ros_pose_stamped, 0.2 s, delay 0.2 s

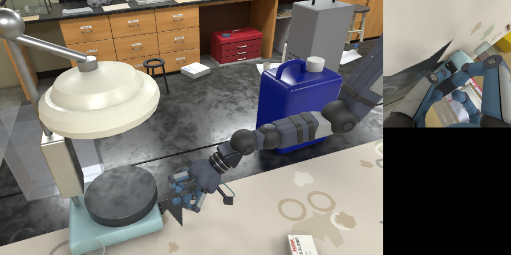R 611 -75 960, 79 -2 -61, 61 -1 79, 8, tips 0 -1 146, 23 0 109, 0 23 108, -23 0 108. Base. Camera 716 469 1591, -24 -79 -57, -95 32 -4
pose: {position: {x: 0.6105, y: -0.0747, z: 0.9604}, orientation: {x: 0.642, y: 0.628, z: 0.305, w: 0.316}}
gripper: {position: 0.0076}
thumb: {thumb_x: 0.0000, thumb_y: -0.0005, thumb_z: 0.1463}
index: {index_x: 0.0229, index_y: 0.0000, index_z: 0.1088}
middle: {middle_x: 0.0002, middle_y: 0.0231, middle_z: 0.1081}
ring: {ring_x: -0.0226, ring_y: -0.0002, ring_z: 0.1079}
base: {forward: 0.0000, left: 0.0000, turn_left: 0.000}

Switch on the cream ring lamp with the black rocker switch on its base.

pose: {position: {x: 0.6154, y: -0.0753, z: 0.9510}, orientation: {x: 0.643, y: 0.628, z: 0.305, w: 0.316}}
gripper: {position: 0.0077}
thumb: {thumb_x: 0.0000, thumb_y: -0.0009, thumb_z: 0.1461}
index: {index_x: 0.0230, index_y: 0.0000, index_z: 0.1087}
middle: {middle_x: 0.0002, middle_y: 0.0234, middle_z: 0.1088}
ring: {ring_x: -0.0227, ring_y: -0.0002, ring_z: 0.1078}
base: {forward: -0.0001, left: 0.0000, turn_left: 0.000}
